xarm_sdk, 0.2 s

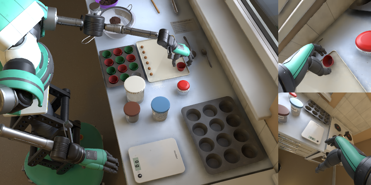R 298 -435 193, 0 0 -100, 100 0 0, 96, tips 15 -12 123, 21 106 124, 4 106 125, -13 107 122, -28 104 102. L 723 145 41, -1 0 -100, -100 -4 1, 57, tips 15 -11 125, 24 -83 126, 6 -83 125, -10 -41 66, -22 -39 59. Base. Camera 421 -931 1338, 4 58 -82, 99 -10 -2
right.set_servo_cartesian([297.7, -434.9, 193.2, -180.0, 0.0, 90.0])
right.set_gripper_position(850)
right.move_thumb(14.9, -12.0, 123.1)
right.move_index(21.1, 105.6, 124.2)
right.move_middle(4.0, 106.3, 125.3)
right.move_ring(-12.5, 106.7, 121.6)
right.move_little(-28.2, 104.4, 102.2)
left.set_servo_cartesian([723.0, 144.8, 40.6, 179.4, 0.2, -87.6])
left.set_gripper_position(506)
left.move_thumb(14.8, -10.9, 124.8)
left.move_index(24.1, -83.1, 125.5)
left.move_middle(6.3, -83.0, 125.2)
left.move_ring(-9.7, -40.5, 65.6)
left.move_little(-21.5, -39.4, 59.3)
base.move(0.0, 0.0, 0.0)

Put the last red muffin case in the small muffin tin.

right.set_servo_cartesian([297.6, -434.9, 193.2, -180.0, 0.0, 90.0])
left.set_servo_cartesian([723.2, 144.7, 36.2, 179.5, 0.2, -87.6])
left.set_gripper_position(432)
left.move_thumb(14.8, -14.7, 124.8)
left.move_index(24.1, -78.6, 125.5)
left.move_middle(6.3, -78.5, 125.2)
left.move_little(-20.9, -39.3, 58.6)
base.move(0.0, -0.1, 0.0)
